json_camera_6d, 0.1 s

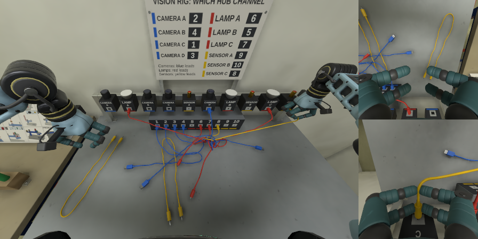R 548 -10 581, 1 68 73, -100 0 0, 0, tips 19 -8 108, 19 8 108, -19 11 108, -19 -12 108. L -287 78 394, 0 69 72, -100 0 0, 25, tips 19 21 109, 19 -21 109, -19 -21 109, -19 21 109. Base. Head 0 47. Camera 577, 0 -68 -73
{"right": {"position": [0.548, -0.010, 0.581], "rotation": [-0.001, 0.729, -0.684, -1.000, 0.004, 0.005], "gripper": 0.000, "thumb": [0.019, -0.008, 0.108], "index": [0.019, 0.008, 0.108], "middle": [-0.019, 0.011, 0.108], "ring": [-0.019, -0.012, 0.108]}, "left": {"position": [-0.287, 0.078, 0.394], "rotation": [-0.003, 0.725, -0.689, -1.000, -0.002, 0.002], "gripper": 0.025, "thumb": [0.019, 0.021, 0.109], "index": [0.019, -0.021, 0.109], "middle": [-0.019, -0.021, 0.109], "ring": [-0.019, 0.021, 0.109]}, "base": [0.000, 0.000, 0.000], "head": [0.000, 0.815]}

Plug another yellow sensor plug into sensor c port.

{"right": {"position": [0.549, -0.013, 0.584], "rotation": [0.002, 0.729, -0.685, -1.000, 0.006, 0.003], "gripper": 0.000, "thumb": [0.019, 0.005, 0.098], "index": [0.019, -0.010, 0.092], "middle": [-0.019, -0.005, 0.094], "ring": [-0.019, 0.005, 0.093]}, "left": {"position": [-0.287, 0.078, 0.394], "rotation": [-0.003, 0.725, -0.689, -1.000, -0.001, 0.002], "gripper": 0.026, "thumb": [0.019, 0.021, 0.109], "index": [0.019, -0.021, 0.109], "middle": [-0.019, -0.021, 0.109], "ring": [-0.019, 0.020, 0.109]}, "base": [0.000, 0.000, 0.000], "head": [0.000, 0.815]}
